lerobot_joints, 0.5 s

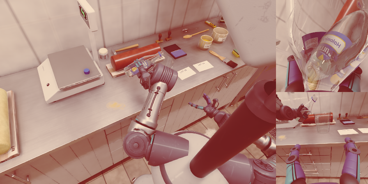R joints 55 52 107 129 8 29 -29, 364 -27 120, 66 73 -17, 74 -67 0, 83, tips 0 -50 96, 8 49 96, -8 49 97. L joints 123 -8 -17 96 37 50 31, 500 318 147, 82 56 -12, 21 -49 -85, 48, tips 0 35 95, 8 -24 96, -8 -25 97. Torso joints 360. Camera -197 140 759, 62 15 -77, 28 -96 4
{"right_j1.pos": 55.1, "right_j2.pos": 51.6, "right_j3.pos": 107.5, "right_j4.pos": 128.8, "right_j5.pos": 7.6, "right_j6.pos": 28.9, "right_j7.pos": -29.3, "right_grip.pos": 100, "right_thumb_x.pos": 0.0, "right_thumb_y.pos": -49.6, "right_thumb_z.pos": 95.7, "right_index_x.pos": 7.6, "right_index_y.pos": 49.5, "right_index_z.pos": 96.5, "right_middle_x.pos": -7.6, "right_middle_y.pos": 49.4, "right_middle_z.pos": 96.5, "left_j1.pos": 122.8, "left_j2.pos": -8.2, "left_j3.pos": -17.1, "left_j4.pos": 96.2, "left_j5.pos": 36.6, "left_j6.pos": 49.9, "left_j7.pos": 31.1, "left_grip.pos": 58, "left_thumb_x.pos": 0.0, "left_thumb_y.pos": 35.0, "left_thumb_z.pos": 94.6, "left_index_x.pos": 7.6, "left_index_y.pos": -23.7, "left_index_z.pos": 96.5, "left_middle_x.pos": -7.6, "left_middle_y.pos": -24.9, "left_middle_z.pos": 96.6, "t1.pos": 360.4}

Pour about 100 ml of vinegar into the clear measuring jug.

{"right_j1.pos": 55.0, "right_j2.pos": 51.7, "right_j3.pos": 107.5, "right_j4.pos": 128.9, "right_j5.pos": 7.5, "right_j6.pos": 28.9, "right_j7.pos": -29.3, "right_grip.pos": 100, "right_thumb_x.pos": 0.0, "right_thumb_y.pos": -48.9, "right_thumb_z.pos": 95.5, "right_index_x.pos": 7.6, "right_index_y.pos": 49.4, "right_index_z.pos": 96.4, "right_middle_x.pos": -7.6, "right_middle_y.pos": 49.6, "right_middle_z.pos": 96.6, "left_j1.pos": 120.6, "left_j2.pos": -8.6, "left_j3.pos": -19.2, "left_j4.pos": 90.4, "left_j5.pos": 41.9, "left_j6.pos": 47.1, "left_j7.pos": 25.4, "left_grip.pos": 40, "left_thumb_x.pos": 0.0, "left_thumb_y.pos": -2.7, "left_thumb_z.pos": 84.8, "left_index_x.pos": 7.6, "left_index_y.pos": 11.2, "left_index_z.pos": 79.7, "left_middle_x.pos": -7.6, "left_middle_y.pos": 10.2, "left_middle_z.pos": 79.9, "t1.pos": 360.6}
